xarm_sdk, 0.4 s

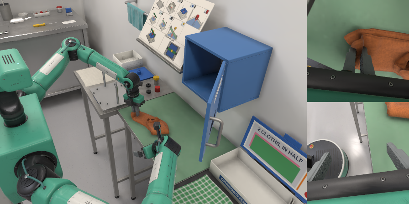R 505 -171 937, -2 74 -67, 100 2 0, 110. L 608 159 865, 5 -9 -99, 45 -89 11, 9. Base. Camera 136 -873 1760, 40 71 -58, 87 -49 0
right.set_servo_cartesian([504.5, -170.9, 937.0, -179.7, -48.0, 90.7])
right.set_gripper_position(846)
left.set_servo_cartesian([608.1, 159.3, 864.9, 173.9, -0.2, 27.0])
left.set_gripper_position(73)
base.move(0.0, 0.0, 0.0)

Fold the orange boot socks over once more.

right.set_servo_cartesian([504.9, -170.9, 937.1, -179.7, -48.3, 90.3])
left.set_servo_cartesian([610.2, 155.1, 863.3, 174.1, -0.3, 27.0])
left.set_gripper_position(34)
